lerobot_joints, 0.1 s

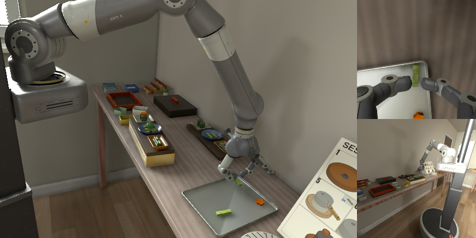R joints 47 61 8 85 -20 35 -18, 544 -415 27, 9 -4 -100, 91 -41 9, 15, tips 0 -20 158, 30 125 157, 0 18 160, -30 122 159. Torso joints 913. Base. Camera -198 -781 580, 67 62 -40, 70 -70 9
{"j1.pos": 47.2, "j2.pos": 61.1, "j3.pos": 8.5, "j4.pos": 84.7, "j5.pos": -20.3, "j6.pos": 34.7, "j7.pos": -18.1, "grip.pos": 10, "thumb_x.pos": 0.0, "thumb_y.pos": -20.0, "thumb_z.pos": 158.2, "index_x.pos": 30.3, "index_y.pos": 124.8, "index_z.pos": 156.9, "middle_x.pos": 0.0, "middle_y.pos": 18.1, "middle_z.pos": 159.7, "ring_x.pos": -30.3, "ring_y.pos": 122.5, "ring_z.pos": 159.0, "t1.pos": 913.1, "forward.pos": 0.0, "left.pos": 0.0, "turn_left.pos": 0.0}

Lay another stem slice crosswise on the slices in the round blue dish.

{"j1.pos": 47.0, "j2.pos": 62.2, "j3.pos": 8.3, "j4.pos": 84.2, "j5.pos": -20.1, "j6.pos": 33.8, "j7.pos": -17.8, "grip.pos": 10, "thumb_x.pos": 0.0, "thumb_y.pos": -19.8, "thumb_z.pos": 158.3, "index_x.pos": 30.3, "index_y.pos": 124.6, "index_z.pos": 157.1, "middle_x.pos": 0.0, "middle_y.pos": 17.7, "middle_z.pos": 160.1, "ring_x.pos": -30.3, "ring_y.pos": 125.3, "ring_z.pos": 156.2, "t1.pos": 913.2, "forward.pos": 0.0, "left.pos": 0.0, "turn_left.pos": 0.0}
